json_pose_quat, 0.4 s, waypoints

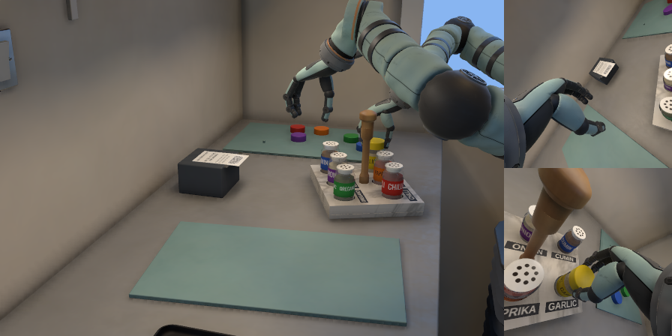R 482 -167 101, 1 0 -100, 96 -27 1, 37, tips 11 13 104, 22 62 105, 3 61 104. L 582 121 239, 1 -1 -100, -97 26 -1, 47, tips 13 -10 104, 20 -69 105, 6 -69 106. Base. Camera 370 1195 530, 27 -90 -35, -96 -29 -1
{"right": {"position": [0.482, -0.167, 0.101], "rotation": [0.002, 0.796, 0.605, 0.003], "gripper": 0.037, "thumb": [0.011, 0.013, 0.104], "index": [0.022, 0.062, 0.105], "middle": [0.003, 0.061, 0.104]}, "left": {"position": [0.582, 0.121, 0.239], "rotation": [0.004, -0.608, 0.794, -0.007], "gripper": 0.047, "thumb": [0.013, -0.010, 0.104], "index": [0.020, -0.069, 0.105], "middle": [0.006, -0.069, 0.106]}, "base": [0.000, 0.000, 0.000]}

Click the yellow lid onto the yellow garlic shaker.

{"right": {"position": [0.483, -0.168, 0.109], "rotation": [0.000, 0.799, 0.601, 0.000], "gripper": 0.042, "thumb": [0.011, 0.009, 0.104], "index": [0.023, 0.065, 0.105], "middle": [0.003, 0.064, 0.104]}, "left": {"position": [0.584, 0.120, 0.239], "rotation": [0.004, -0.608, 0.794, -0.006], "index": [0.020, -0.068, 0.105], "middle": [0.006, -0.070, 0.106]}}
